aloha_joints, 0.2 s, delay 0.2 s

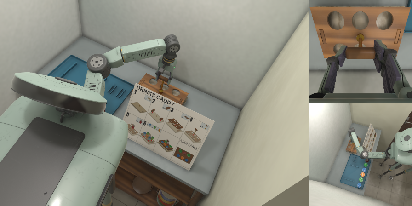R joints -22 105 79 79 78 103 130, 765 -187 177, 0 0 -100, 17 98 0, 55. Torso joints 618. Base. Camera -225 -311 1219, 61 9 -79, 30 -94 13
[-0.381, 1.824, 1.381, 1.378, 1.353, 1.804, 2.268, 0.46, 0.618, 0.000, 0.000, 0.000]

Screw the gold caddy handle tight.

[-0.380, 1.824, 1.380, 1.378, 1.354, 1.805, 2.284, 0.58, 0.618, 0.000, 0.000, 0.000]
